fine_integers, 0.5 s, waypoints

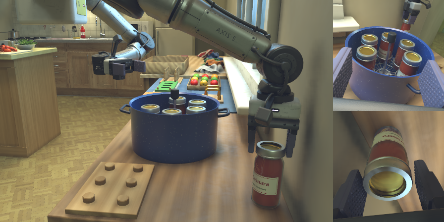R 540 -613 131, 0 0 -100, -91 42 0, 63. L 263 -104 229, 68 -74 0, -74 -68 0, 86. Base. Camera 258 -1162 378, 11 95 -28, 99 -12 0
53979,-61323,13114,-16853,26474,-4,6277,26303,-10446,22862,17326,-7634,17307,8621,0,0,0

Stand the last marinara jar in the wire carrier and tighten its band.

53853,-61273,12973,-17846,25838,27,6752,26247,-10402,22859,17331,-7635,17301,8621,12,13,0
